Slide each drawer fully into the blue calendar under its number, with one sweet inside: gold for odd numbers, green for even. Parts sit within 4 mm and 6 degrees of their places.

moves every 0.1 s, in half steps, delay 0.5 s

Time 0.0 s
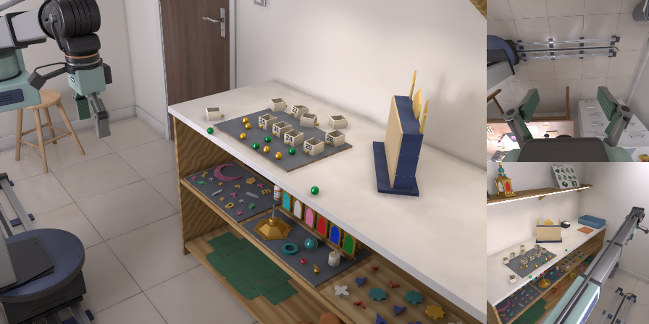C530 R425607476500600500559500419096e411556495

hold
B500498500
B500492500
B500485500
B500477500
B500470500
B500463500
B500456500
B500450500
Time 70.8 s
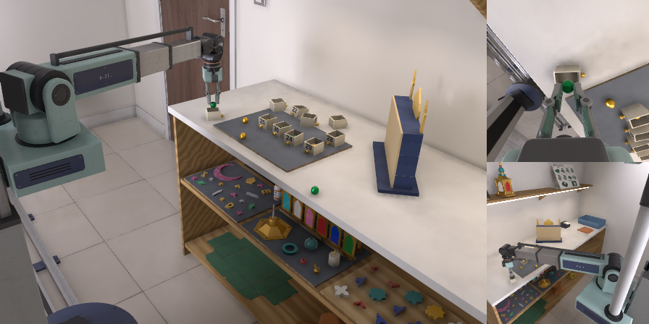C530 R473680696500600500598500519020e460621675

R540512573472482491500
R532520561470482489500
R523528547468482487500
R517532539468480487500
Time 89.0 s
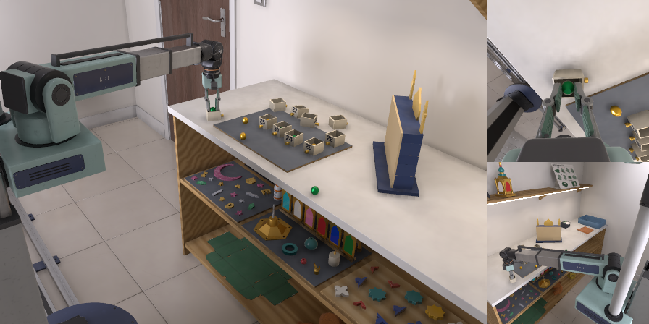C530 R473688696500600500598500519022e459629675

hold
hold
R500500500500500500495
hold
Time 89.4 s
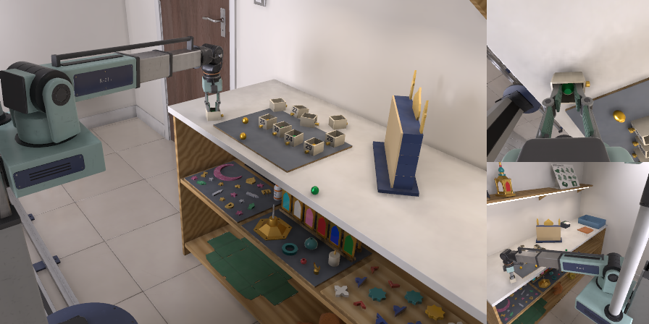C530 R473691696500600500598500519022e459631675

hold
hold
R500482500
R504462498
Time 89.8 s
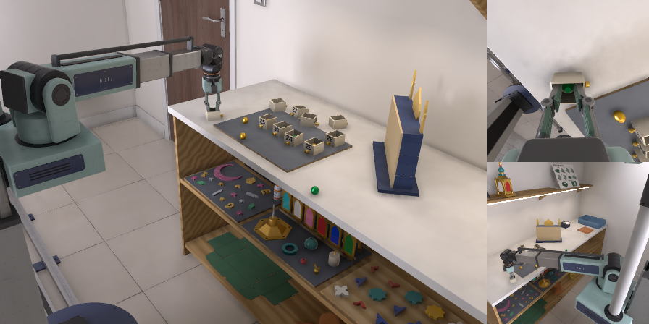C530 R473691696500600500598500519022e459631675

R524438489502496500500
R551428476500494500500
R585446459500490500500
R608476447500486500518
R622500442500484500500
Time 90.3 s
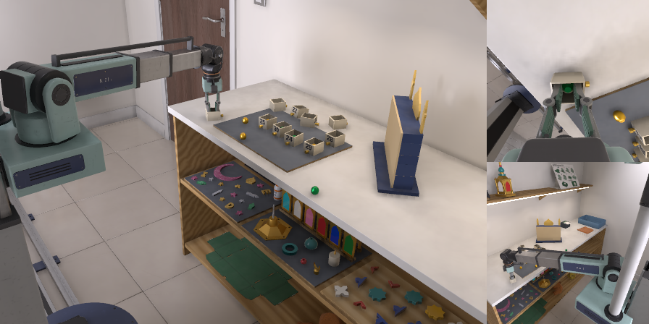C530 R473690696500600500598500519020e459630675

R620508442500484500500
R599508453500488500500
R571506464500492500500
R541504481
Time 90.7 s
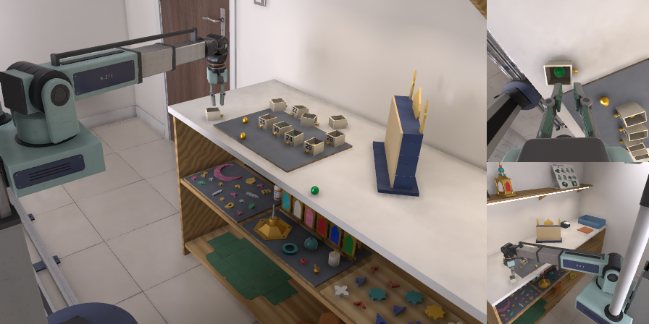C530 R482679691500600500597500523020e470620670

hold
hold
hold
hold
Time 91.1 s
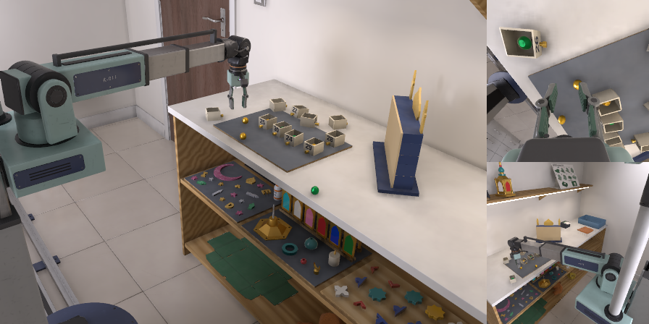C530 R500680683499600500595500530038e483621664

R500514500
R500528500
R500540500
R500544500
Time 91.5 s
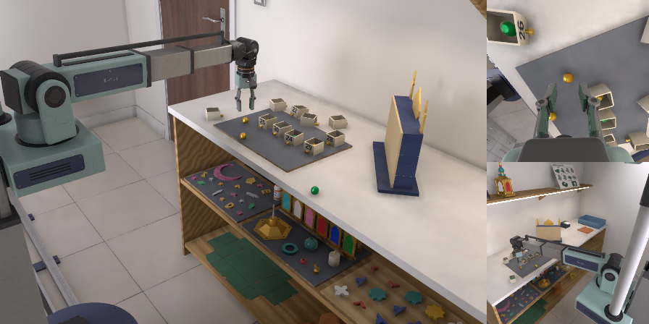C530 R505680680500600500595500532038e488622662

R500542500
R500534500
R500520500
R500510500
hold
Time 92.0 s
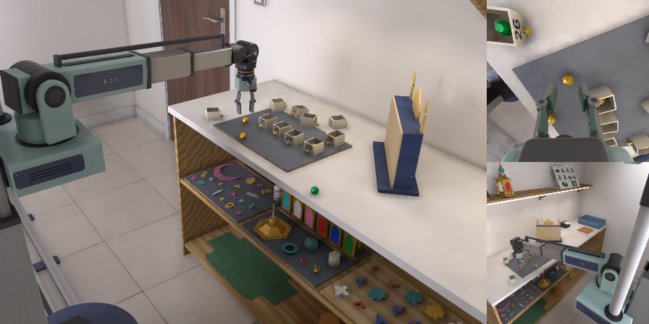C530 R505684680500600500595500532038e488625662

hold
R500500500500500498480
hold
hold
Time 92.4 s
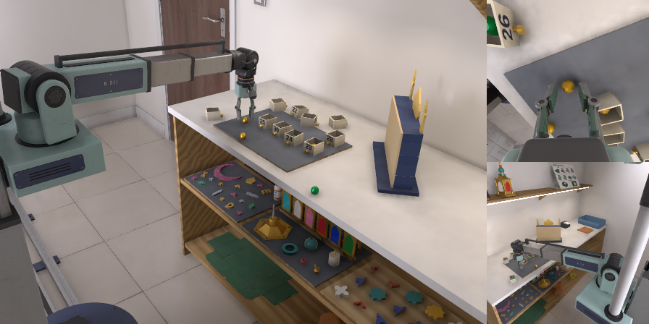C530 R505690680500600500595500532038e488630662

hold
hold
hold
R500502500500500500496
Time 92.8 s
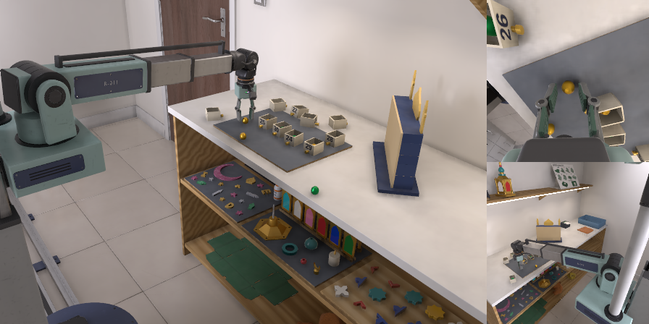C530 R505691680500600500595500532038e488631662

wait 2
R500484500
R504464504
R521436523
R543424545
R566440570
R583466589
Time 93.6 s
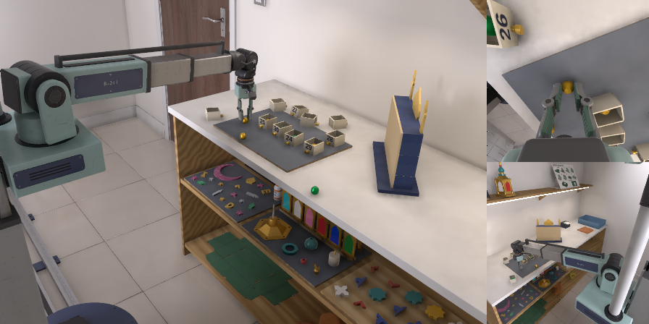C530 R505691680501600500595499532022e488631662

R595490599
R599500603
R597502603
R593500597
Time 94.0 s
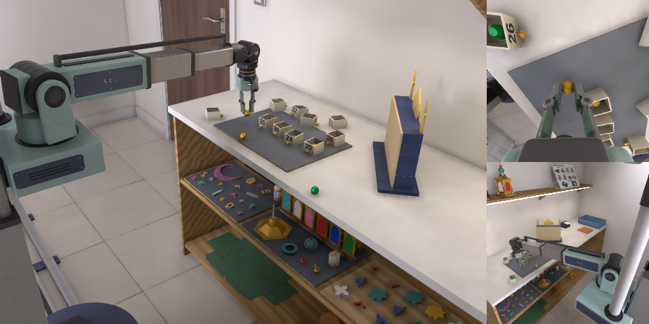C530 R508682683501600500595499532022e490623665

R576500580
R554500558
R529500531
hold
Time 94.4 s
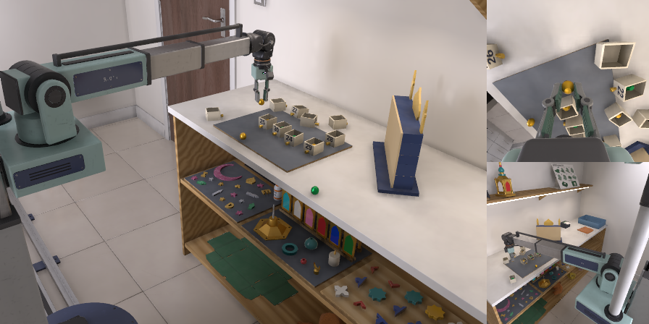C530 R523678699500600500595500532022e506620681

R504500504
hold
hold
R500514500
